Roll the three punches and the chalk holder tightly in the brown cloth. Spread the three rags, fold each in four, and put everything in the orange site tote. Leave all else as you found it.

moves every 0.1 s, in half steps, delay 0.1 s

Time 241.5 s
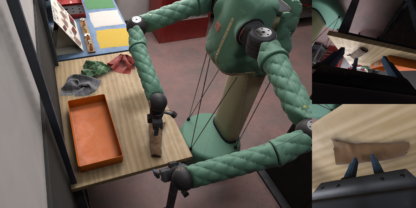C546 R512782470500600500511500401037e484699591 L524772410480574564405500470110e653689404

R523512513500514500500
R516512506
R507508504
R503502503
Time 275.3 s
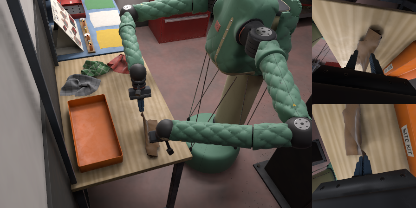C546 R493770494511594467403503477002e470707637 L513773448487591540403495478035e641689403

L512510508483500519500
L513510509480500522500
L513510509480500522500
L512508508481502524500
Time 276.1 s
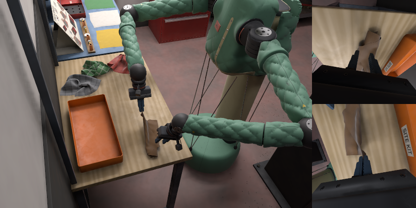C546 R493770494511594467403503477002e470707637 L517778450461590517408463484030e653689404

L513510509481502524500
L509514508481500524500
L503518505484498524500
L495522503484496524500
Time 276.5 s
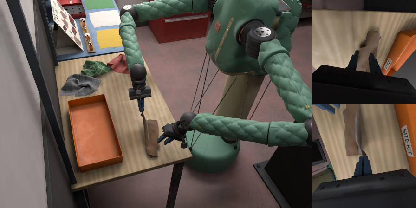C546 R493770494511594467403503477002e470707637 L519781452446584505416447491030e659690404

L495524503486496522500
L495518503490496518500
L497510503495498512500
L499502501497500506500
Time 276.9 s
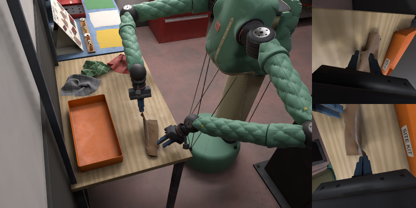C546 R493770494511594467403503477002e470707637 L518786452434575496425434494030e658693405

L501498501
hold
hold
hold
hold
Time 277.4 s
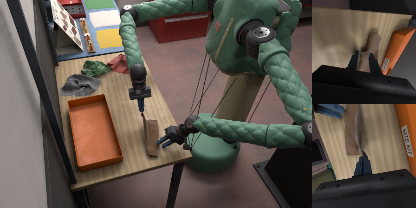C546 R493770494511594467403503477002e470707637 L518787452432573496427432495030e658693405

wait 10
L500498503
L499500504
L496500504
L493500505
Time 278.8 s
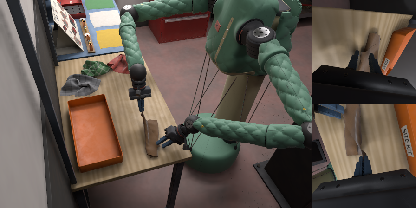C546 R493770494511594467403503477002e470707637 L517787452432573496427432495030e658693405

L492500503
L490500502499500501500
L487500502e474498496
L487500502e473500497
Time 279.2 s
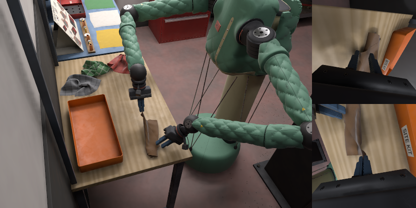C546 R493770494511594467403503477002e470707637 L516787452432573495427432495030e657694404

L487500502
L493500502
hold
hold
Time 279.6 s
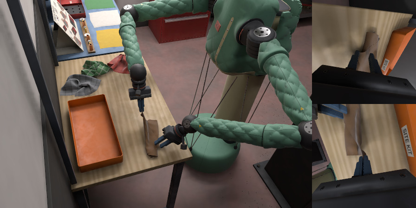C546 R493770494511594467403503477002e470707637 L515787452432573495427432495030e655693404

hold
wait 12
L497498503
L496496502
L493494502
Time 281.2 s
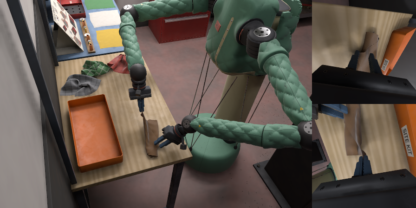C546 R493770494511594467403503477002e470707637 L514787452432573495427432495030e654693404

L495492503
L497492503
L500492503501500501500
hold
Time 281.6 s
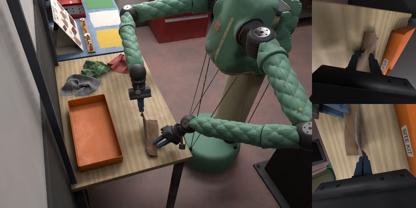C546 R493770494511594467403503477002e470707637 L513787452432573495427432495030e653693404

hold
hold
hold
hold
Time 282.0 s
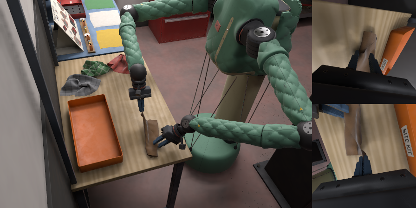C546 R493770494511594467403503477002e470707637 L513786452432573496427432495030e654693404

L500496503
hold
hold
hold
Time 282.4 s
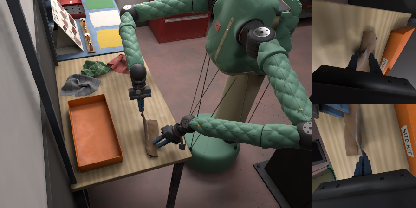C546 R493770494511594467403503477002e470707637 L513786452432573496427432495030e654693404

L501498501498500496500
L500498500499500489500
L499498501500500482500
L497498503502500477500
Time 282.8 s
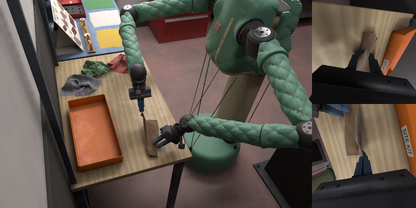C546 R493770494511594467403503477002e470707637 L512786451435576496424435495030e653693404

L497498503501500474500
L499498501501500474500
L500496503501500474500
L500496503500502476500
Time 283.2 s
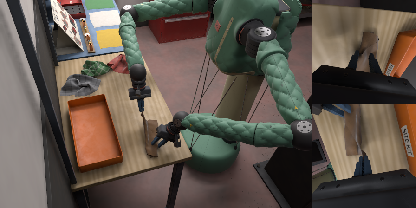C546 R493770494511594467403503477002e470707637 L512787451450587497414450494030e647692403

L500496503500502479500
L500498503501500484500
hold
hold
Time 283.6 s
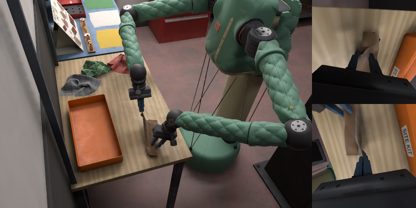C546 R493770494511594467403503477002e470707637 L511787451462592497408462494030e641691403

hold
hold
L502496504
L502496504500500500470
hold
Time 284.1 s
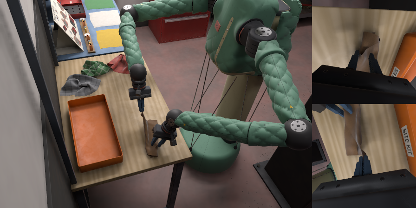C546 R493770494511594467403503477002e470707637 L512787452462593497408462494030e640691403

hold
hold
hold
hold
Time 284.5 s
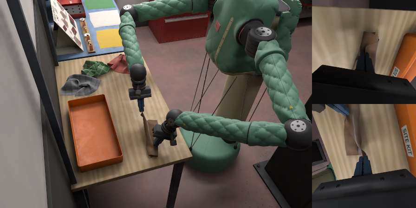C546 R493770494511594467403503477002e470707637 L512787452462593497408462494002e640691403

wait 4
L501494501500500497500
R499496504501500501500 L500488500498498496500
R499498504504500501500 L499482499498496493500
R497498503504500501500 L497478497498496493500
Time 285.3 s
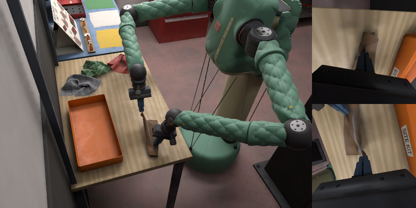C546 R492770494511594468403503477002e470706637 L511786451464593497407464494002e640691403

R496498504506498503500 L496474496498496490500
R495498506504498504500 L494474495498494490500
R493498505504500504500 L491474495498494487500
R493500505506500503500 L491478495498494487500
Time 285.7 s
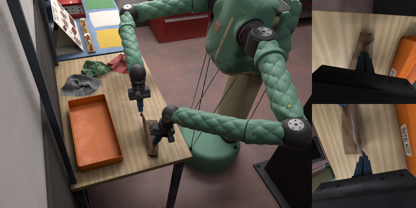C546 R491770494509596472403502476002e470705635 L510781450471595495405470490002e637690403

R495500503506498503500 L491482495498494490500
R495502503506498503500 L490484493500494492500
R495502503506498503500 L488484492501494490500
R492502503507498504500 L487486491502494489500e460492502
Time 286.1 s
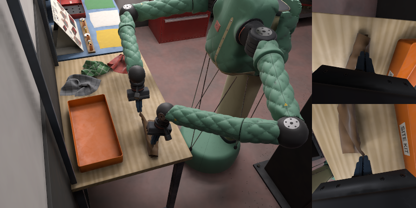C546 R490771494508597476403502476002e470704633 L508778448478597493404477487002e632689403

R492502503506498503500 L484488491504494490500
R492502503506498503500 L482488490502494491500
R489504503506498503500 L481488491502496491500
R489504503504498504500 L481490491504496493500
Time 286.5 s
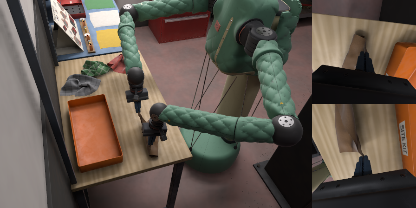C546 R488773494507598481403501474002e471702631 L504776445485599495403485482002e626687404

R490504502504498504500 L480492493505494491500
R489506501506498503500 L481494494502494491500
R487506499506498503500 L480496495501494493500
R486508501506498503500 L480498495503496494500
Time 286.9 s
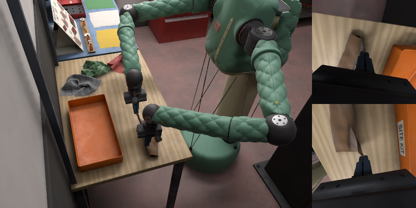C546 R485775494505599485404501473002e471701628 L500775443492600497403491478002e621687404

R486506501506498503500 L481502494501496496500
R484508499506498503500 L481504497501496496500
R483508498506498503500 L481508497501494496500
R482510500504498504500 L480510495501494496500
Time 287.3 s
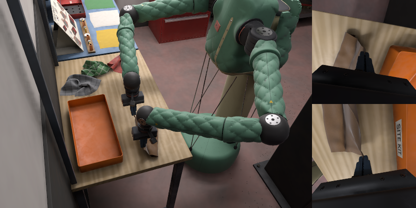C546 R481777494504599489404501471002e472701625 L495777442495600498403495475002e615688405

R482510500504498504500 L479510497501496496500e457504509
R482510500506498503500 L480508498501496496500
R479508500506498503500 L481508497501494496500
R479508500 L483510498
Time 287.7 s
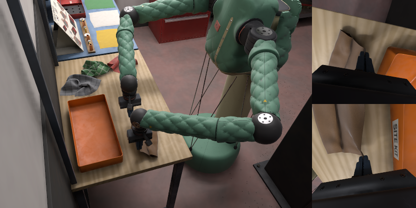C546 R477780493502600493405500470002e472701622 L491780441499600500404499471002e609688406

R480508498503500503500 L483508498500498497500
R483508498 L481506497
R480506498503500503500 L480506498
R479506500 L482506500
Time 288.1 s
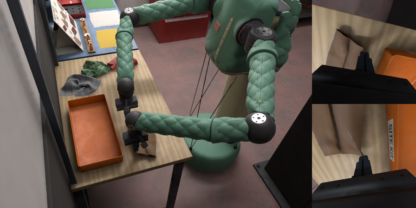C546 R473782492501600496405500470002e473702620 L487782440501600500405501470002e604689408

R479506500501500501500 L482506500
R477506501501500501500 L480506501
R477504501 L480506501
R476504500501500501500 L480504501
